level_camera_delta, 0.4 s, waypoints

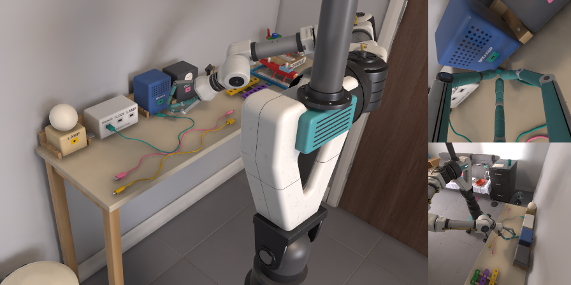R -87 783 1290, -70 65 30, 60 76 -25, 6, tips 0 -13 198, 7 4 197, -7 4 198. Base. Camera 831, 5 58 81, 100 -8 0

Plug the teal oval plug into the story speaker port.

R504502500499477496508t500499501i505503502m495503502 B500500500
